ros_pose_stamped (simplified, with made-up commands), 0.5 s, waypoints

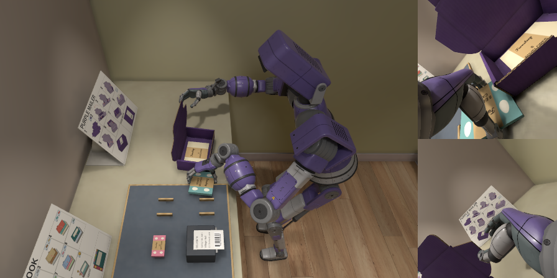R 557 -293 1003, 42 90 -14, 91 -42 6, 44, tips 15 17 124, 21 76 126, 4 77 125, -12 77 122. L 470 83 863, 4 21 -98, -99 12 -2, 96, tips 16 14 121, 21 -103 125, 4 -104 124, -12 -103 122. Base. Camera 447 903 2048, 0 -67 -74, -100 -1 1
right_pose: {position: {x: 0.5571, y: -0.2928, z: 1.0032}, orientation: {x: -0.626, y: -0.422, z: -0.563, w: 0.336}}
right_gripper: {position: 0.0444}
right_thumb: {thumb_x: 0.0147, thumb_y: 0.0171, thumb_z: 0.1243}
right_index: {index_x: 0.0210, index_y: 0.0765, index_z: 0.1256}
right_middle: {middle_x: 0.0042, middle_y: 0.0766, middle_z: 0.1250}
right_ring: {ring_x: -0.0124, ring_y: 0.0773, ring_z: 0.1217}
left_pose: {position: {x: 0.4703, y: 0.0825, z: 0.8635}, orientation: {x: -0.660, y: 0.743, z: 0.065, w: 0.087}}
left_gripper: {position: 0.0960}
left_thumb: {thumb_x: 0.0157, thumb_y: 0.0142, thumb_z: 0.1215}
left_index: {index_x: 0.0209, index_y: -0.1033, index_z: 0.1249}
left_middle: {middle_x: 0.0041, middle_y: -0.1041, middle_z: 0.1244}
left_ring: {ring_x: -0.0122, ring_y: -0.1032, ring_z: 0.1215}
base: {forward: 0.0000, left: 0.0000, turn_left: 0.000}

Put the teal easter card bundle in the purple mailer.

right_gripper: {position: 0.0445}
right_thumb: {thumb_x: 0.0149, thumb_y: 0.0173, thumb_z: 0.1242}
right_index: {index_x: 0.0215, index_y: 0.0768, index_z: 0.1256}
right_ring: {ring_x: -0.0125, ring_y: 0.0766, ring_z: 0.1217}
left_pose: {position: {x: 0.4725, y: 0.0917, z: 0.9033}, orientation: {x: -0.659, y: 0.749, z: 0.036, w: 0.057}}
left_gripper: {position: 0.0878}
left_thumb: {thumb_x: 0.0137, thumb_y: -0.0038, thumb_z: 0.1245}
left_index: {index_x: 0.0207, index_y: -0.0847, index_z: 0.1285}
left_middle: {middle_x: 0.0041, middle_y: -0.1019, middle_z: 0.1241}
left_ring: {ring_x: -0.0122, ring_y: -0.0972, ring_z: 0.1225}
